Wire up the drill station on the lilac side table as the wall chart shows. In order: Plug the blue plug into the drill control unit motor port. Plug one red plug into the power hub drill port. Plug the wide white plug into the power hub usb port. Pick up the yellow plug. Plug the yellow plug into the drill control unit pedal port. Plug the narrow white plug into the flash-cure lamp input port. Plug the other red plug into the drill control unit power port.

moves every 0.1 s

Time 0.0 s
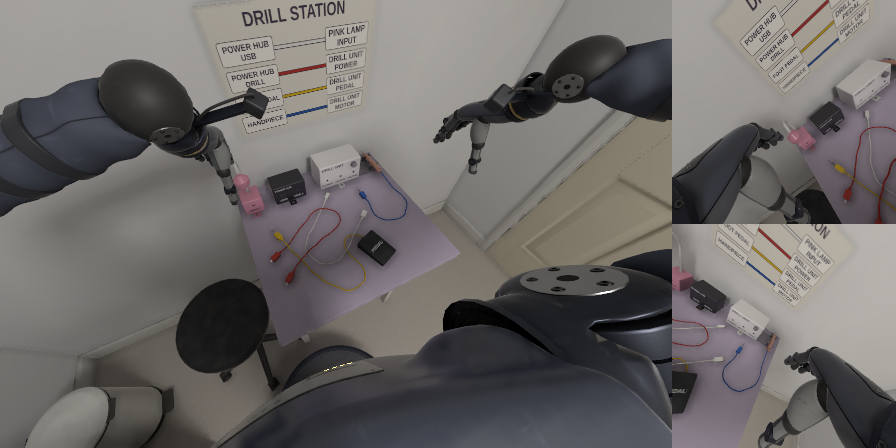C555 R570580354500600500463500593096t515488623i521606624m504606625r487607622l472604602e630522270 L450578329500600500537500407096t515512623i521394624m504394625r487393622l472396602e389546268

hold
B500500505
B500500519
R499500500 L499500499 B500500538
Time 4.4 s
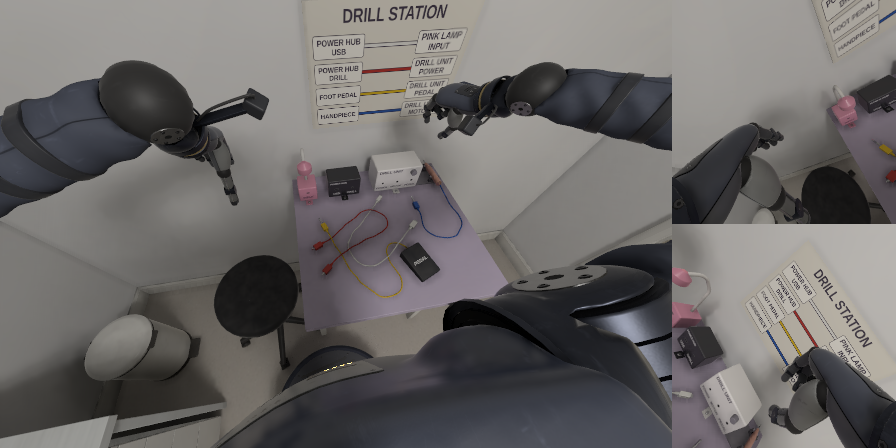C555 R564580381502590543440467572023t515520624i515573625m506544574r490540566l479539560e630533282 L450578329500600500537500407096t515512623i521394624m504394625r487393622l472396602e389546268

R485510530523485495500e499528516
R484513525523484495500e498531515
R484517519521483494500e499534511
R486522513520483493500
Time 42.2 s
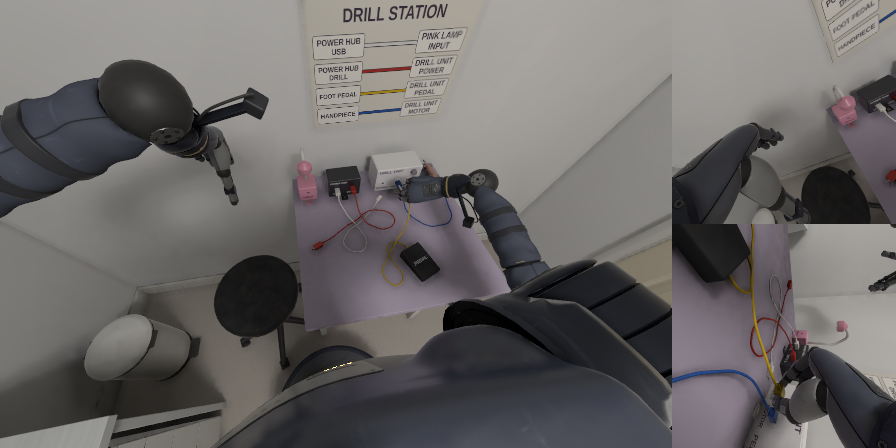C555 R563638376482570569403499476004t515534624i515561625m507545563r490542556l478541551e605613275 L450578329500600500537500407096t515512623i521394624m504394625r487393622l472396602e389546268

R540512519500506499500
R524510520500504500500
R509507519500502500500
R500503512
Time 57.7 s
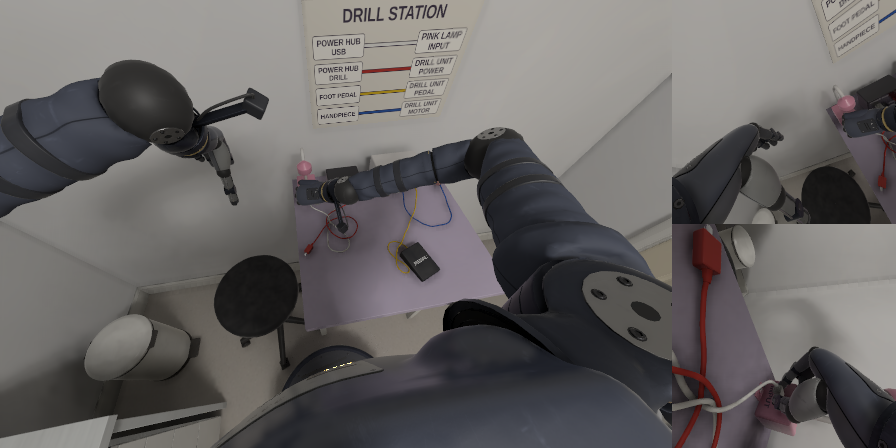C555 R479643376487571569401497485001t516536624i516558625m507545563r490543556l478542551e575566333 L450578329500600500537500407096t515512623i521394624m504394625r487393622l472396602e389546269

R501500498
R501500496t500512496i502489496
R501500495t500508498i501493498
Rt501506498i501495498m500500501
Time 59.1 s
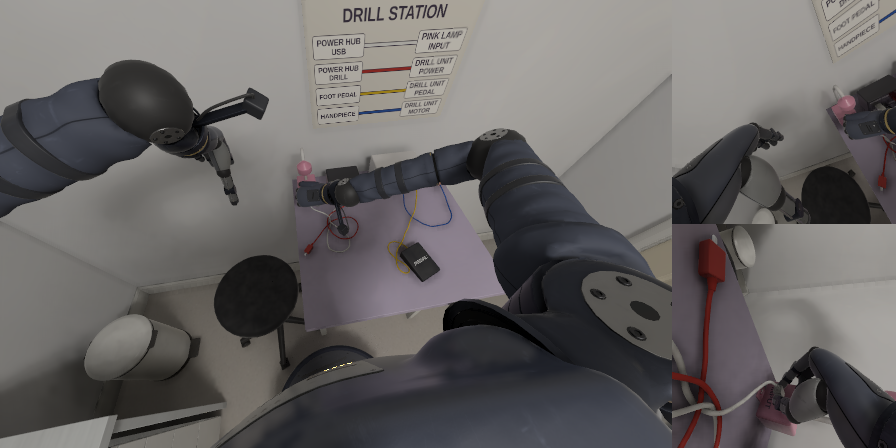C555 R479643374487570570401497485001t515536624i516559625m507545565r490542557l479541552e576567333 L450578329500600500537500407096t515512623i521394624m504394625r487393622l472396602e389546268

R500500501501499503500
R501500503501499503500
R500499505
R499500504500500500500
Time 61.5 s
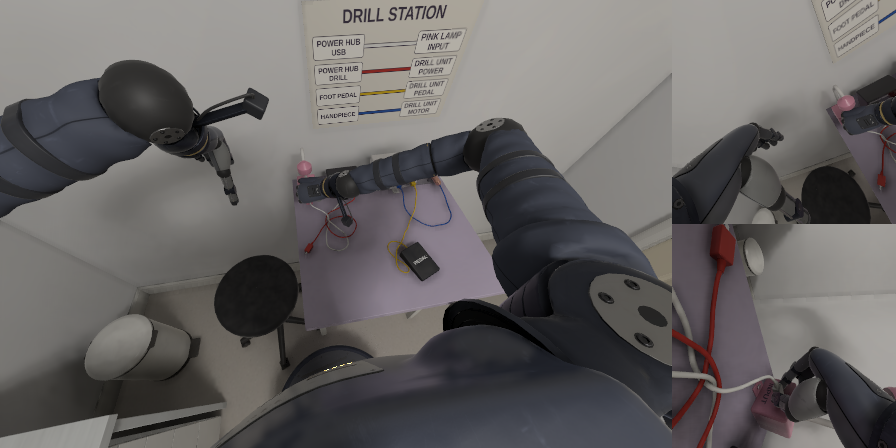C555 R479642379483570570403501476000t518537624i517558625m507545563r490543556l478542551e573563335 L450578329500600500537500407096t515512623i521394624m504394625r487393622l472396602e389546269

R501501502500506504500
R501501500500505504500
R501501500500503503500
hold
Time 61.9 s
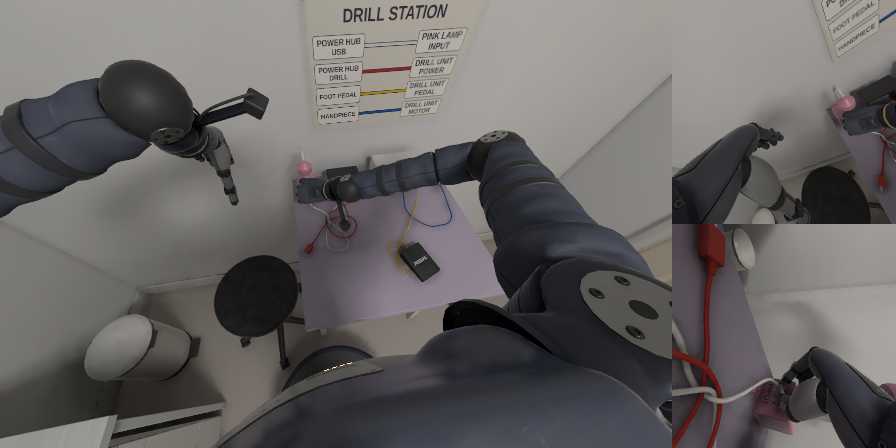C555 R479642378484570570402496481000t517537624i516558625m507545563r490543556l478542551e576567332 L450578329500600500537500407096t515512623i521394624m504394625r487393622l472396602e389546269

R500500500
Rt504531485i506469484m500501499l500500499
Rt502521491i503479491r500501499
Rt501508498i501493498m500500499r500500499
R500500500t500499500i498500500m500499501r500500501l500500501
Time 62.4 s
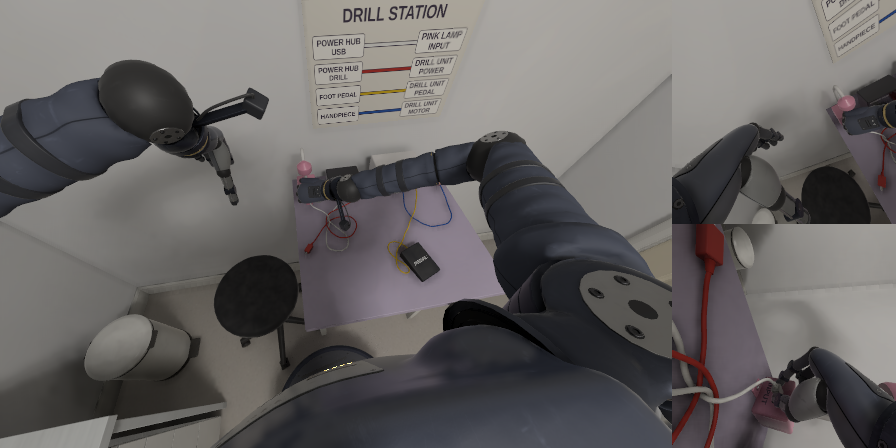C555 R479642378484569570402496482000t518537624i522558626m507545562r490543555l478542550e577568332 L450578329500600500537500407096t515512623i521394624m504394625r487393622l472396602e389546269

R500500500t498498500i494502499r500500501
Rt500497499i498503499
R500498501t500497499i499503499
R500498498t499487500i499512500m500500502r500498504l501498502
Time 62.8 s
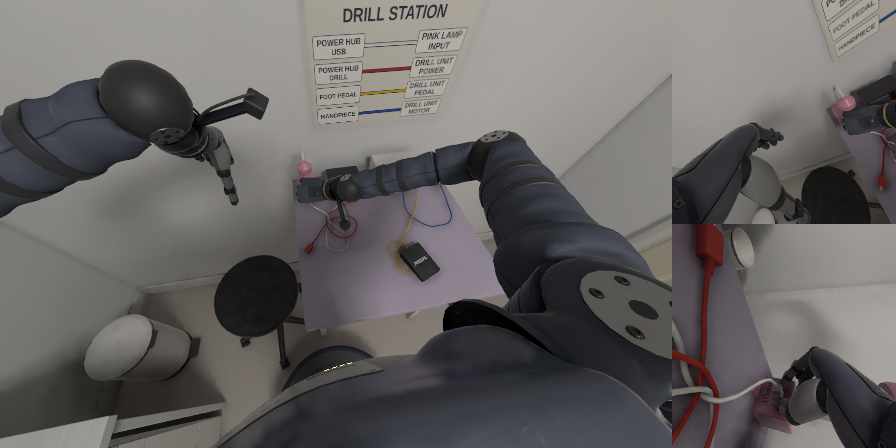C555 R479642378484570570402496482005t517533624i516562625m507544563r490543556l477542552e577567332 L450578329500600500537500407096t515512623i521394624m504394625r487393622l472396602e389546268

R502495490t499480501i499519501m500499507r500499504l501499503
R506492480t499481501i499517501m499499509r500498506l501498505
R516486472i500510500r500500504
R527481470m500500504l500500503
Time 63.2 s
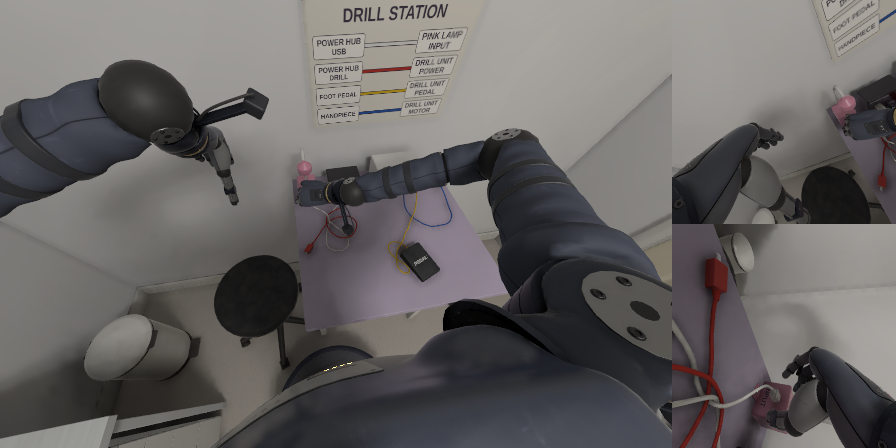C555 R483639370484570570402496482034t515513625i515581626m506543572r490541563l478540556e582565331 L450578329500600500537500407096t515512623i521394624m504394625r487393622l472396602e390546268

R537478473r500500502l500500502e540481485
R543479478
R546480481m500500501r500500502
R547480481r500499501l501500501
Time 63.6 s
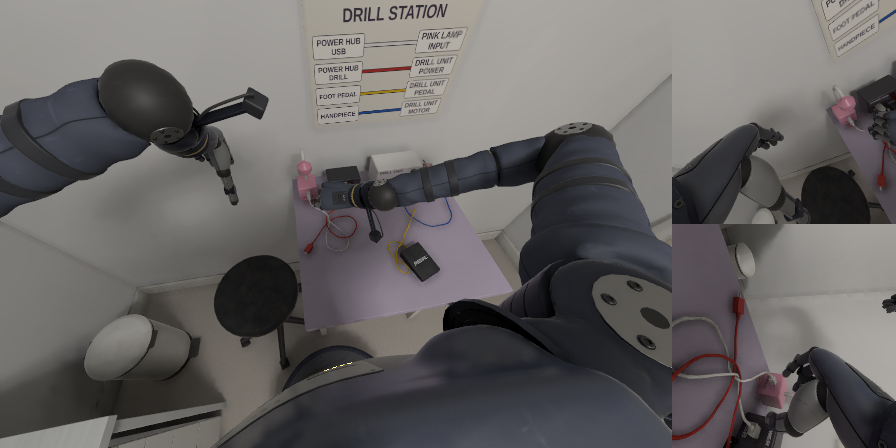C555 R500629361484569570402496482036t515511625i515582625m507543574r490541565l478540558e601558322 L450578329500600500537500407096t515512623i521394624m504394625r487393622l472396602e389546268

R547480481r500499501
R546480481r500499501
R545481481
R542482482l500499501e537497449
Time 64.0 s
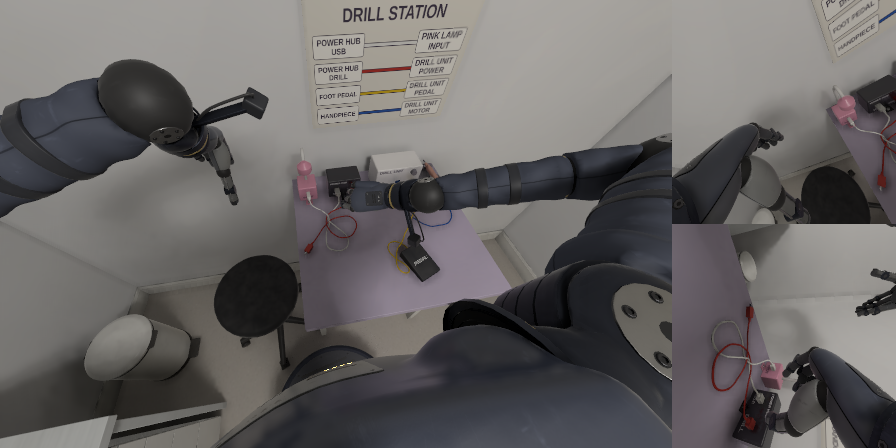C555 R520621353484569570402496482036t515511625i515582625m506543574r490540566l479540559e619552305 L450578329500600500537500407096t515512623i521394624m504394625r487393622l472396602e389546268

R533485486e529504454
R523490491
R512495496
hold
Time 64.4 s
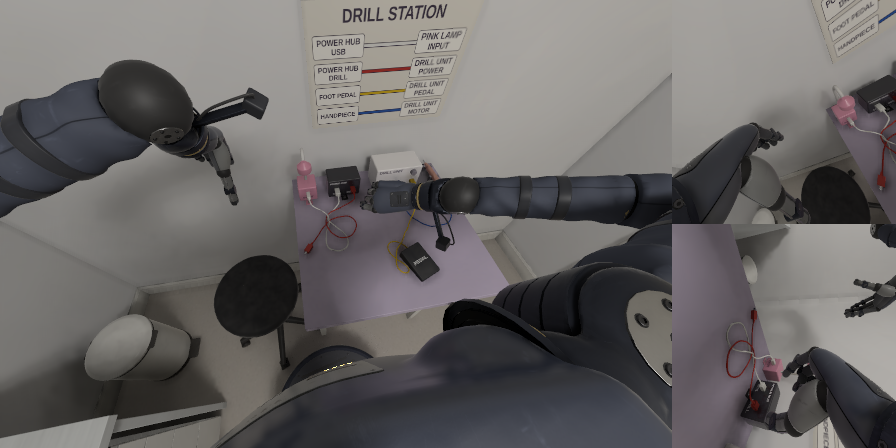C555 R530616348484569570402496482036t515511625i515582625m506543574r490540566l479539560e629553290 L450578329500600500537500407096t515512623i521394624m504394625r487393622l472396602e389546269

R500500501
hold
hold
hold
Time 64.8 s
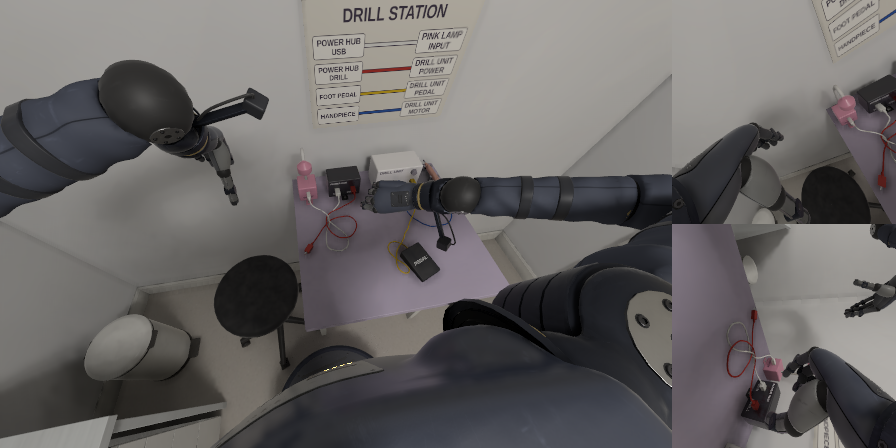C555 R530616348484570570402496482036t515511625i515582625m506543574r490540566l479539560e629553290 L450578329500600500537500407096t515512623i521394624m504394625r487393622l472396602e389546268

B500500493
B500500480
L501500500 B500500465
R502500500 B500500453
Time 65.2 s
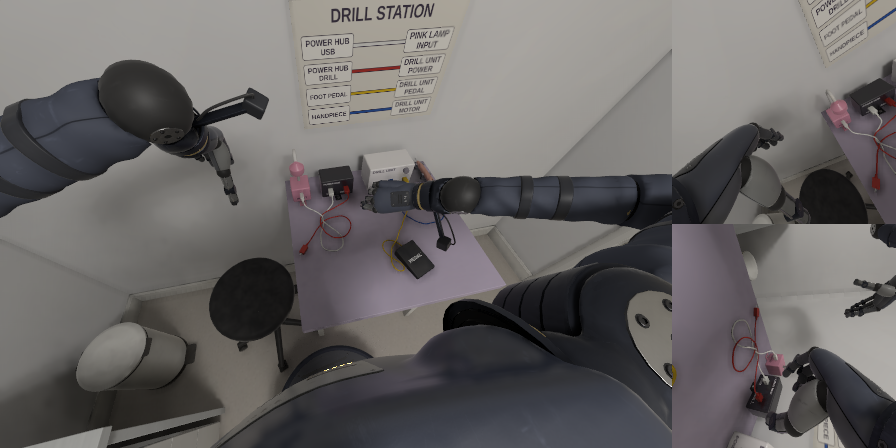C555 R531616348484570570402496482036t515511625i515582625m506543574r490540566l479539560e629553290 L451578329500600500537500407096t515512623i521394624m504394625r487393622l472396602e390546269

B500500442
L502500500 B500500433
R501499499 B500500427
B500500425
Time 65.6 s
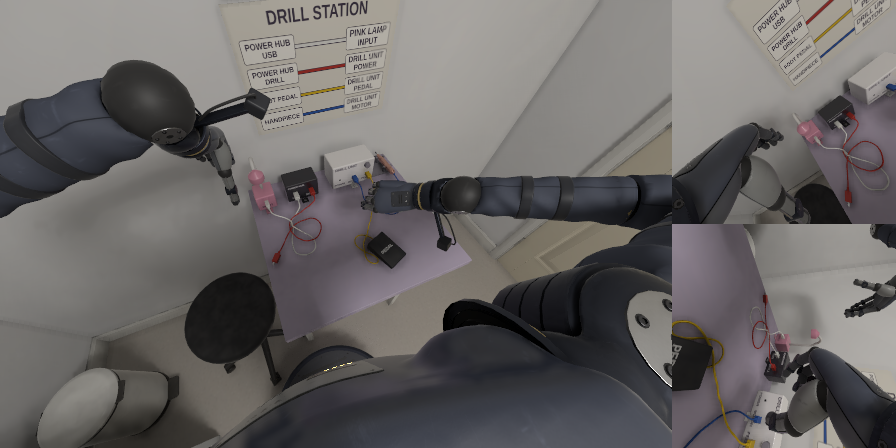C555 R531616348484570570402496482036t515511625i515582625m506543574r490540566l479539560e629553290 L451578329500600500537500407096t515512623i521394624m504394625r487393622l472396602e390546269

L500499500 B500500425
R500500500500501500500 B500500427
B500500432
B500500441
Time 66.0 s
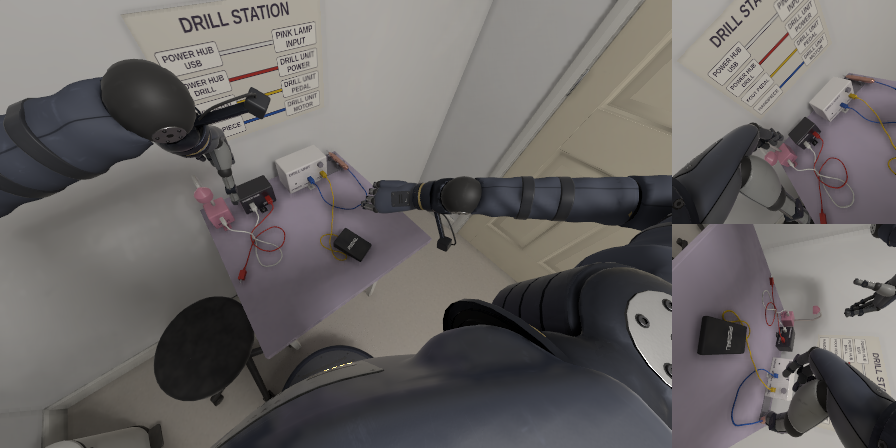C555 R531616348485570570402496483036t515511625i515582625m506543574r490540566l479539560e629553290 L451578330500600500537500407096t515512623i521394624m504394625r487393622l472396602e390546269

B500500452
B500500464
R498500500 L498500499 B500500477
hold
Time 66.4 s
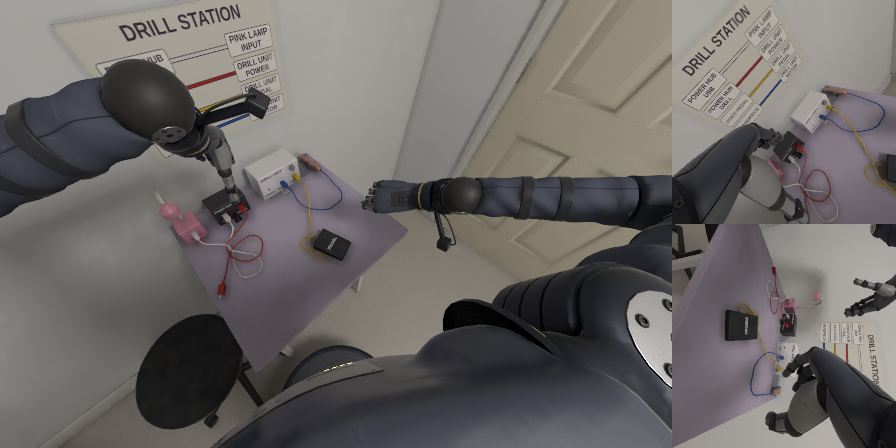C555 R531616348485570570402496483036t515511625i515582625m506543574r490540566l479539560e629553290 L451578329500600500537500407096t515512623i521394624m504394625r487393622l472396602e389546269

R498500500500499500500
L498501499
hold
hold
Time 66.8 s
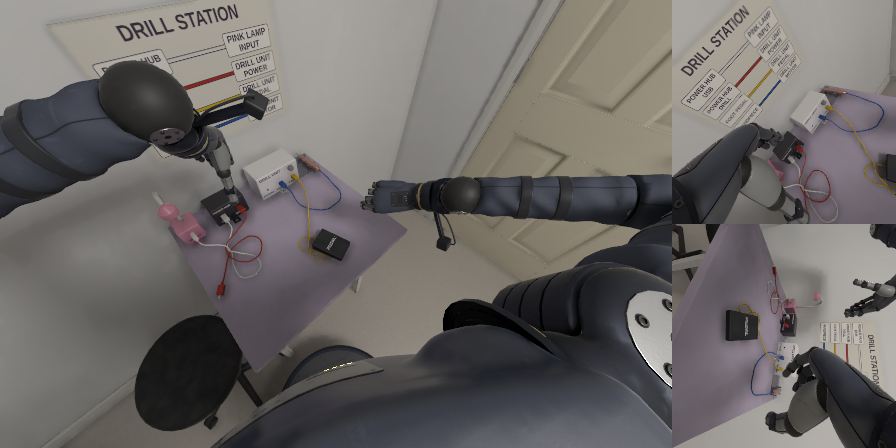C555 R530616348484570570402496482036t515511625i515582625m506543574r490540566l479539560e629553290 L450578329500600500537500407096t515512623i521394624m504394625r487393622l472396602e389546268

L501499500
hold
hold
hold
Lm500502500
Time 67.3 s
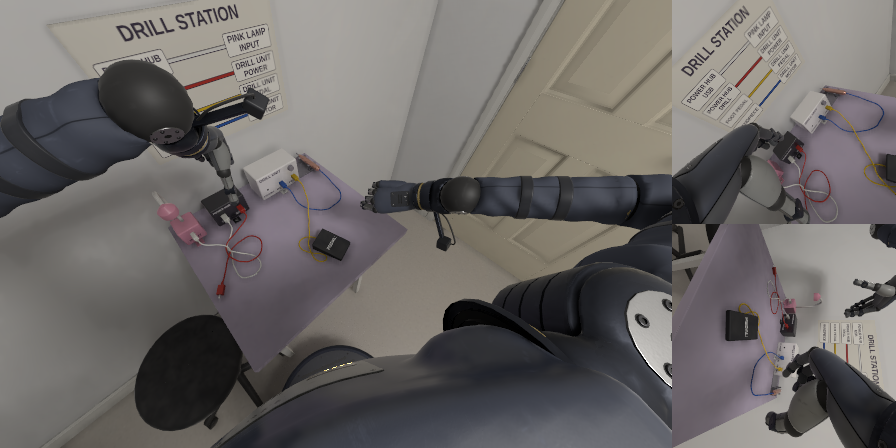C555 R530616348484570570402496482036t515511625i515582625m506543574r490540566l479539560e629553290 L450578329500600500537500407096t515512623i521394624m504394625r487393622l472396602e389546269

Li498500500m500519499r500511501l500502501
Li496500500m500544485r500542494l502524507
Li495500500m502555462r502563467l506554496
Lm502540457r503550448l507561468
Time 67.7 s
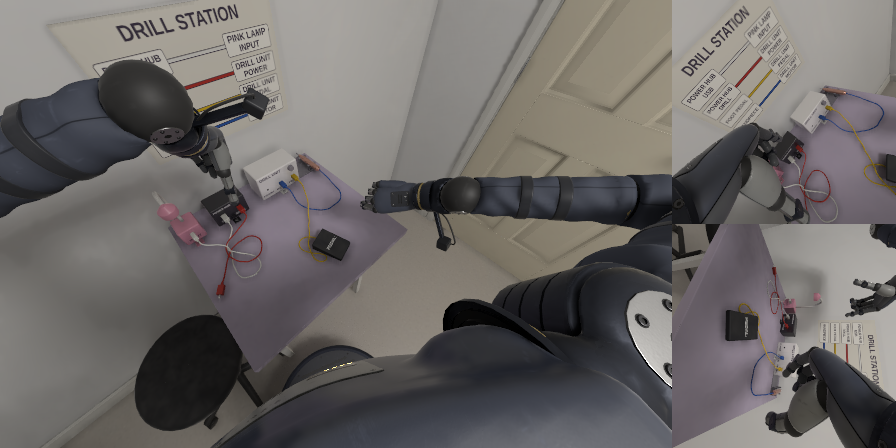C555 R530616348484570570402496482036t515511625i515582625m506543574r490540566l479539560e629553290 L450578329500600500537500407076t515512623i517395624m505448599r488450602l476438605e389546269

Li498500500m502517470l505538455
Lm501504487l501511465
Lm500501494l500500486
Lt500499500i500501500m500500495r500499495l500499494
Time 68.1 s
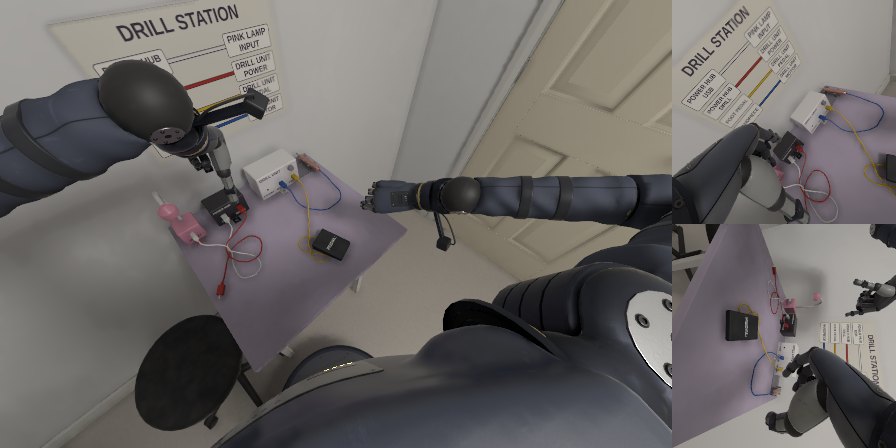C555 R530616348484570570402496482036t515511625i515582625m506543574r490540566l479539560e629553290 L450578329500600500537500407072t515512623i515395624m506457577r490460570l478462563e389546269

L499502499499497502500t500491501i500509501
L499504498498493504500t500487501i500512501e506493506
L496513494496487507500t500485501i500515501r500500499e509486508
L491524489494482509500t500487500i500514500e511480508
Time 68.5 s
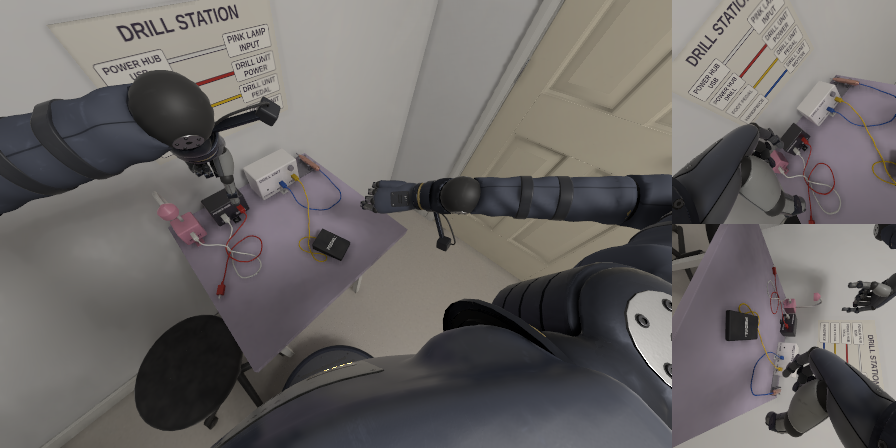C555 R530616348484569570402496482036t515511625i515582625m506543574r490540566l479539560e629553290 L449582327493600495550499413049t515497624i515410625m506456574r490459566l479461560e392543271

L487533486492479511500t500487500i500513500e515479510
L484538484491477511500t500486500i500512500e519479512
L482540483490477510500t500497500i500503500e520481512
L481541482490478509500t500490499i500511499m500500499r500500499l500499499e518487511
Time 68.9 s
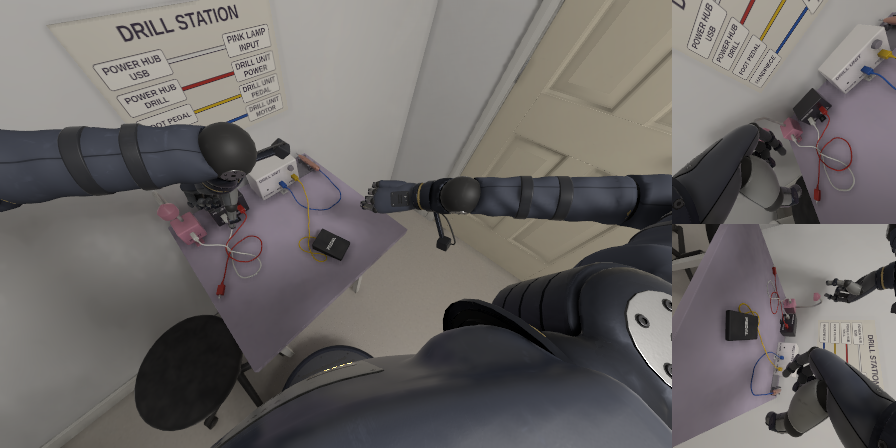C555 R530616348484569570402496482036t515511625i515582625m506543574r490540566l479539560e629553290 L441598320483596478576498435031t515486624i515422625m506456574r490460566l479461560e399535275

L481542482489479508500t500499500i500504500m500500501r500501500e520490512
L481542482489479507500t500497500m500500501e522493513
L481541482489479507500t500496500i500504500m500500501e518505513
L481541482488479506500t501482497i502518496m500500497r500499498l501500499e509522511
